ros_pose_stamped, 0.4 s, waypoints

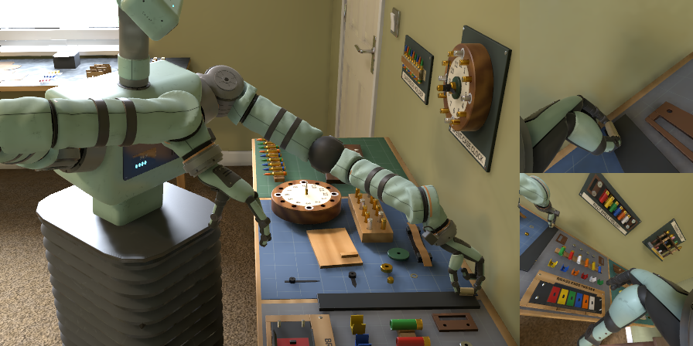R 468 -149 276, 1 0 -100, 99 17 1, 81, tips 13 -10 103, 18 89 104, 3 90 105. L 716 284 22, 19 -25 -95, -80 -59 0, 10, tips 13 -23 105, 13 -55 106, 5 -36 62. Base. Camera 1002 -752 753, -57 70 -42, 78 63 -1
right_pose: {position: {x: 0.4681, y: -0.1491, z: 0.2756}, orientation: {x: 0.643, y: 0.766, z: 0.002, w: 0.003}}
right_gripper: {position: 0.0806}
right_thumb: {thumb_x: 0.0126, thumb_y: -0.0103, thumb_z: 0.1033}
right_index: {index_x: 0.0178, index_y: 0.0890, index_z: 0.1043}
right_middle: {middle_x: 0.0034, middle_y: 0.0896, middle_z: 0.1053}
left_pose: {position: {x: 0.7159, y: 0.2839, z: 0.0218}, orientation: {x: 0.882, y: -0.445, z: 0.140, w: 0.069}}
left_gripper: {position: 0.0100}
left_thumb: {thumb_x: 0.0128, thumb_y: -0.0233, thumb_z: 0.1047}
left_index: {index_x: 0.0129, index_y: -0.0555, index_z: 0.1055}
left_middle: {middle_x: 0.0051, middle_y: -0.0364, middle_z: 0.0622}
base: {forward: 0.0000, left: 0.0000, turn_left: 0.000}

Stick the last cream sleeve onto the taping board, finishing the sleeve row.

right_pose: {position: {x: 0.4679, y: -0.1490, z: 0.2756}, orientation: {x: 0.643, y: 0.766, z: 0.002, w: 0.003}}
left_pose: {position: {x: 0.7032, y: 0.2928, z: 0.0743}, orientation: {x: 0.882, y: -0.445, z: 0.140, w: 0.069}}
left_gripper: {position: 0.0000}
left_thumb: {thumb_x: 0.0137, thumb_y: -0.0289, thumb_z: 0.1035}
left_index: {index_x: 0.0137, index_y: -0.0493, index_z: 0.1043}
left_middle: {middle_x: 0.0052, middle_y: -0.0364, middle_z: 0.0581}
base: {forward: -0.0001, left: 0.0001, turn_left: 0.000}
